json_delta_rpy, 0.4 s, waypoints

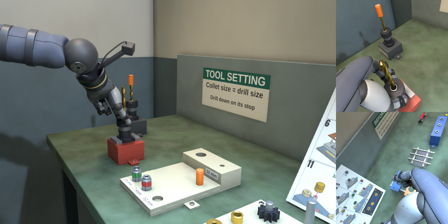R 470 -227 1219, 65 38 -66, 18 -92 -35, 96, tips 15 -12 123, 21 106 124, 4 106 125, -13 107 122, -28 104 102. L 487 527 967, 36 -15 -92, -38 -92 0, 31, tips 25 -22 124, 24 -69 125, 5 -68 124, -10 -41 57, -21 -41 52. Camera 172 -139 1169, 55 80 -24, 82 -57 1

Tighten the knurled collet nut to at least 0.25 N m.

{"right": {"position": {"x": 0.0, "y": -0.4, "z": -0.1}}, "left": {"position": {"x": 1.6, "y": -1.6, "z": 1.9}, "rotation": {"roll": -0.2, "pitch": -0.6, "yaw": -1.5}, "grip": 0.17, "thumb": {"thumb_x": -5.3, "thumb_y": -28.1, "thumb_z": -9.1}, "index": {"index_x": -1.1, "index_y": 12.1, "index_z": -3.0}, "middle": {"middle_x": 0.8, "middle_y": 9.9, "middle_z": -3.0}, "ring": {"ring_x": 0.1, "ring_y": -0.9, "ring_z": -1.7}, "little": {"little_x": 0.1, "little_y": -0.9, "little_z": -1.6}}}
